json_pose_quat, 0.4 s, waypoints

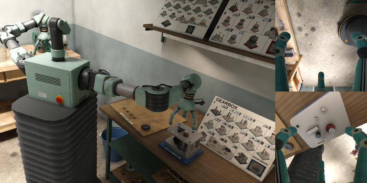R 166 -665 193, 0 0 -100, -100 -3 0, 121, tips 0 -68 147, 59 34 147, -59 34 147. L 460 449 321, 0 0 -100, 0 -100 0, 142, tips 0 82 147, 71 -41 147, -71 -41 147. Base. Camera -868 -699 842, 86 25 -44, 32 -94 9
{"right": {"position": [0.166, -0.665, 0.193], "rotation": [0.002, 0.718, -0.696, 0.000], "gripper": 0.121, "thumb": [0.000, -0.068, 0.147], "index": [0.059, 0.034, 0.147], "middle": [-0.059, 0.034, 0.147]}, "left": {"position": [0.460, 0.449, 0.321], "rotation": [0.000, 1.000, 0.000, -0.001], "gripper": 0.142, "thumb": [0.000, 0.082, 0.147], "index": [0.071, -0.041, 0.147], "middle": [-0.071, -0.041, 0.147]}, "base": [0.000, 0.000, 0.000]}

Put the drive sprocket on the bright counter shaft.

{"right": {"position": [0.215, -0.558, 0.174], "rotation": [0.001, 0.722, -0.692, -0.001], "gripper": 0.092, "thumb": [0.000, -0.058, 0.147], "index": [0.043, 0.025, 0.147], "middle": [-0.043, 0.025, 0.147]}, "left": {"position": [0.460, 0.449, 0.320]}}
